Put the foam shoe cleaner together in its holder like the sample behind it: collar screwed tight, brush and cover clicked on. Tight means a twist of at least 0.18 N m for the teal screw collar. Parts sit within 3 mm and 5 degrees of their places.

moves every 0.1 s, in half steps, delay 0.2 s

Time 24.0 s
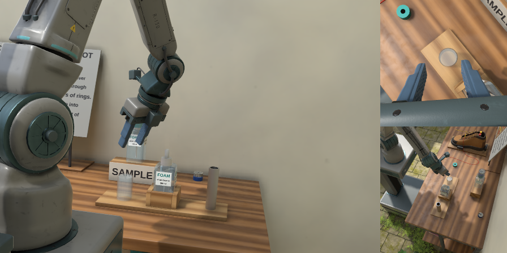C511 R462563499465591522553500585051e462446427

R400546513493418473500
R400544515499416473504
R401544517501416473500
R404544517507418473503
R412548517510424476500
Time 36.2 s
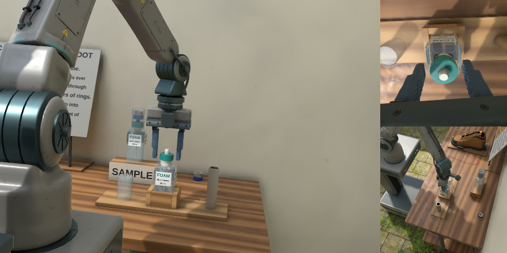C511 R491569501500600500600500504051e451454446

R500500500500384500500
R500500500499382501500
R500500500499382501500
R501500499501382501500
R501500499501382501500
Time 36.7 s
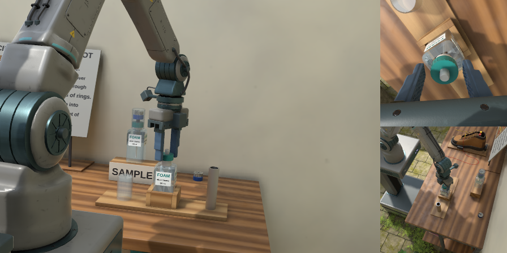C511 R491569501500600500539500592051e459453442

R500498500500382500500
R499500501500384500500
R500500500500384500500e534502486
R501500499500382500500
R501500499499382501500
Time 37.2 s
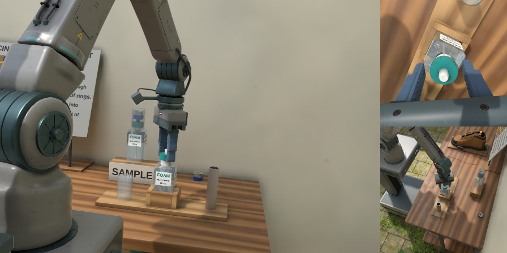C511 R491568501500600500450500587051e465453439

R499500501499382501500
R500500500500384500500
R500500500501384501500
R499500499501384501500
R500500500500382500500
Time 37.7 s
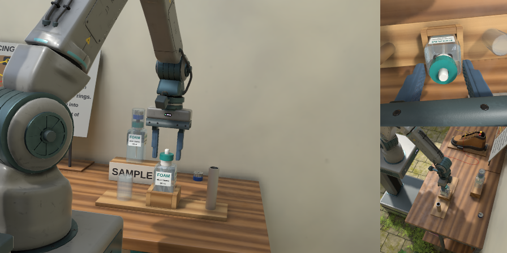C511 R491568501500600500400500492051e474454435

R500500500500382500500
R500500500500382500500
R500500500500384500500e541512484
R500500500500382500500
R500500500499382501500
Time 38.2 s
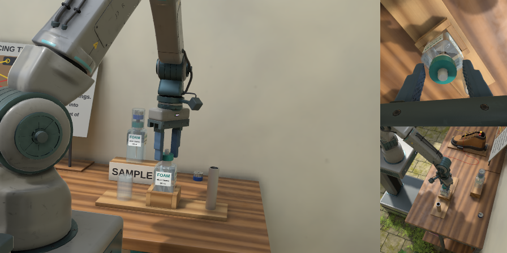C511 R491568501500600500447500415051e480455433

R500500500500382503500
R500500500501384501500
R501500499501384501500
R500500500500382500500
R500500500500382500500
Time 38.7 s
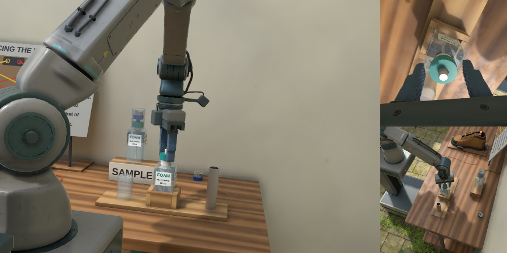C511 R491568501500600500545500411051e490459429

R500500500500386500500
R500500500501412501500
R500500500501444501500
R500500500500474500500
hold
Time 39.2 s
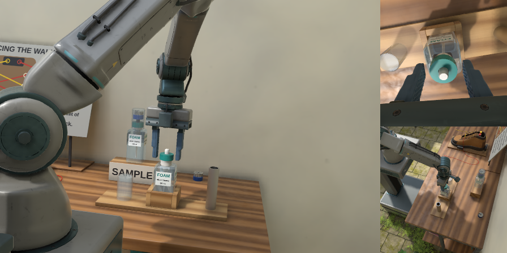C511 R491568501500600500599500486051e500464426

hold
R500500500500500500460
R500500500500500500460
R500500500500500500460
hold
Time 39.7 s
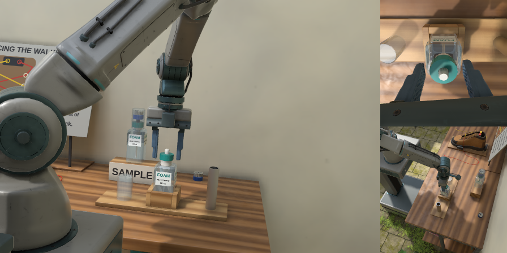C511 R491568501500600500600500498042e501465425

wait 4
R499502499500518500500
R499502499500554500500
R500502500500584500500
R500502500499598501500
R500502500500598500500
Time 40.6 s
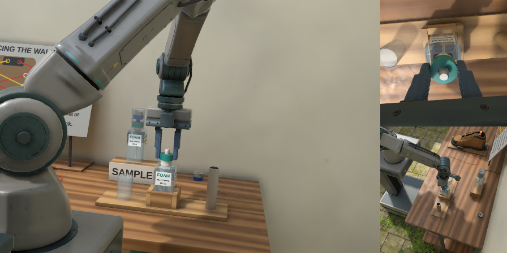C511 R491568501500600500598500482035e499464426

R500502500500598500500
R500502500500598500500
R500502500500600500500
R500502500499600499500
R500502500499598499500
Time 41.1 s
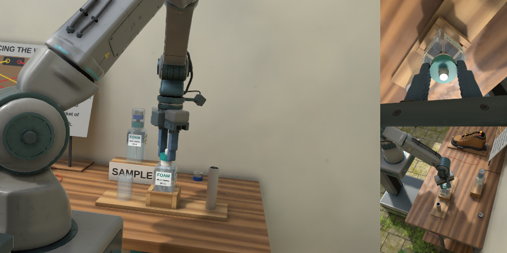C511 R491568501500600500551500414035e490459429

R501500499499598499500
R500502497500598500500
R500502497499598499500
R500502500499598499500
R500500500497598500500
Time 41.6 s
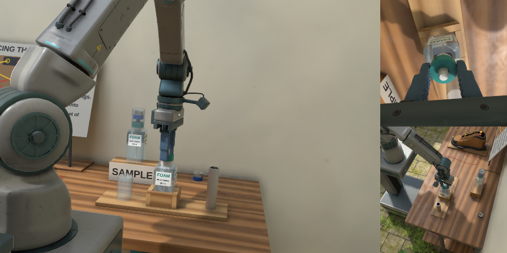C511 R491568501500600501460501408035e480455432

R501502499497598500500
R500502497499598499500
R500500497499600499500
R500502497499600499500
R500502500500598500500
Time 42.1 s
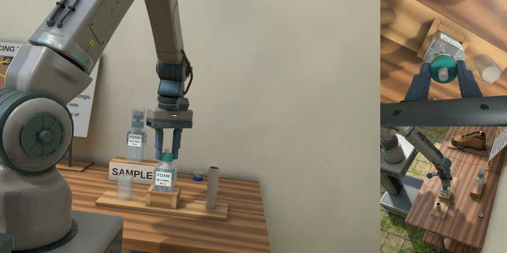C511 R491569501500600500407500463035e475454435

R500502500499598499500
R500502500499598499500
R500502500499598499500
R501502499500598500500
R501502499500598500500
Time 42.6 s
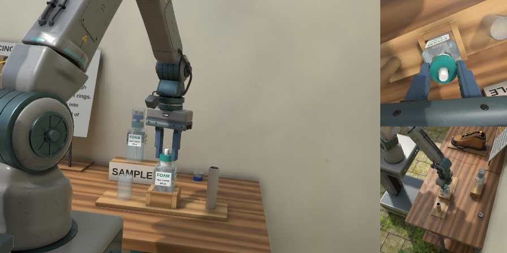C511 R491569501500600500416500554035e467453439

R500502497499598499500
R499502499499598499500
R499502499499600499500
R500502500497600500500
R500502500497598500500
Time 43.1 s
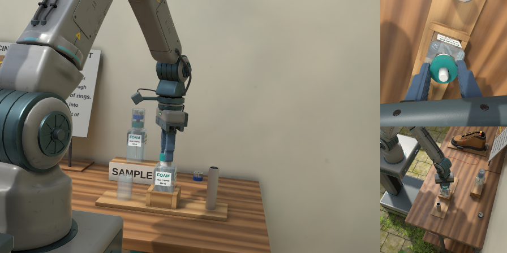C511 R491569501500600501478499597035e462453441

R499502499497598500500
R499502499499598499500
R499502499500598500500
R499502499499598501500
R500502500499598501500
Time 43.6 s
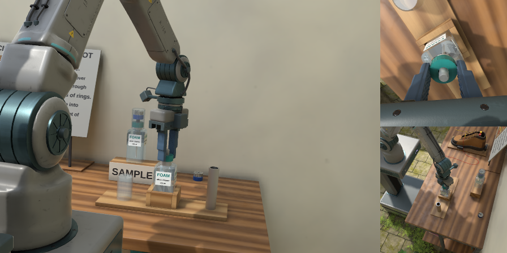C511 R491569501500600501560500580035e455454444

R500502500499598501500
R499502499499598501500
R499502499500598500500
R499502499500600500500
R500502500499586501500
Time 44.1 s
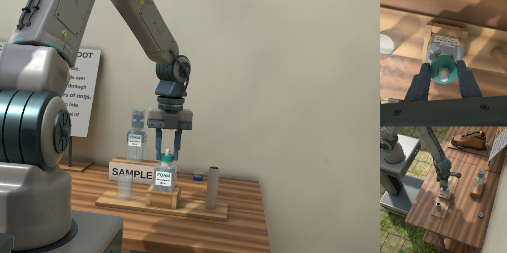C511 R491569501500600500600500507035e449455447

R500500500499548501500
R500500500499516501500
R500500500500502500500
hold
hold
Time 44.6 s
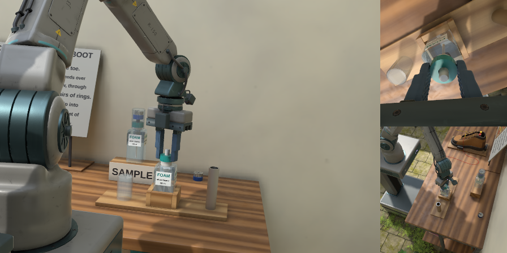C511 R491569501500600500588500453035e444457450

R500500500500500500516
hold
hold
hold
R500500500500496500500
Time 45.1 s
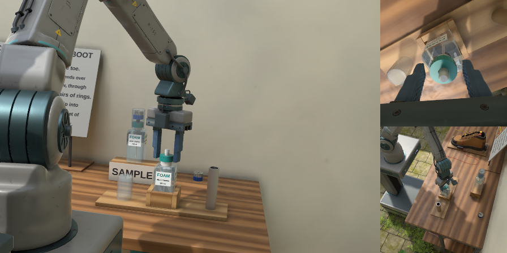C511 R491569501500600500588500452051e443457450

R500500500500462500500
R500500500500420500500
R500500500500390500500
R500500500500382500500
R500500500499382501500
R501500499499384501500
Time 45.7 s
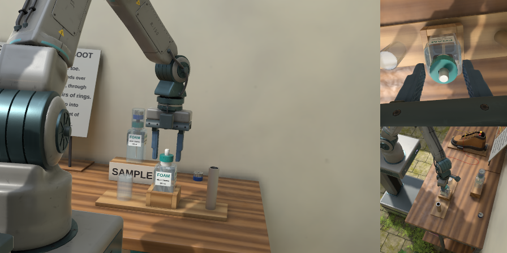C511 R491569501500600500600500507051e449455447

R500500500500384500500
R500500500501382501500
R500500500501382501500
R503500500500382500500
R500500500500384500500
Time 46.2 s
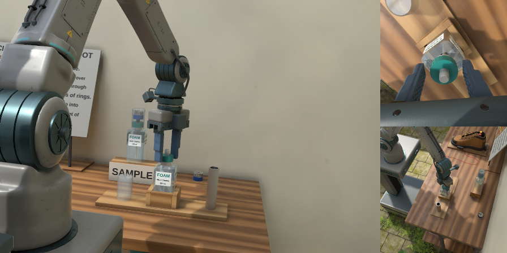C511 R490569501500600500554500584051e455454444

R499500499499384501500
R500500500499382501500
R500500500500382500500
R500500500501382501500
R500500500500384500500
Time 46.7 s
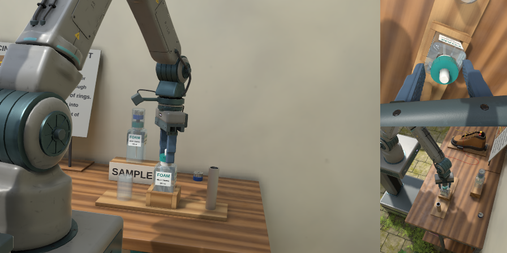C511 R491569501500600500456500590051e462453441

R500500500500384500500
R500500500500382500500
R501500499499382501500e538504484
R501500499499382501500
R500500500501384501500
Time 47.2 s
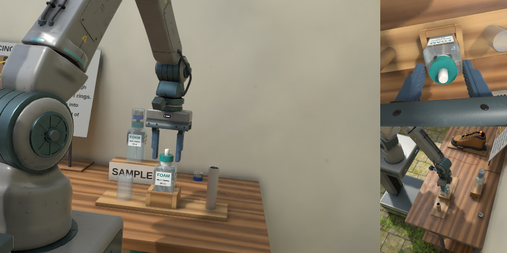C511 R491569501500600500400500509051e469453438

R499498501501382501500
R500500500500382500500
R500500500500382500500
R500500500500384500500
R500500500501384501500
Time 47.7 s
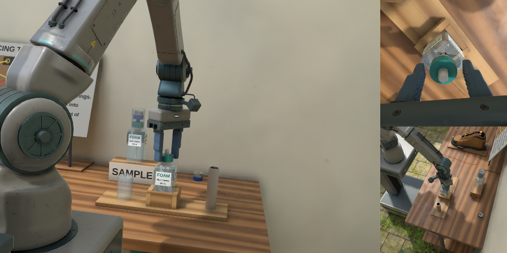C511 R491569501500600500450500414051e479455434

R500500500501382501500
R500500500500382500500
R500500500500382500500
R500500500500384500500
R501500499501384501500
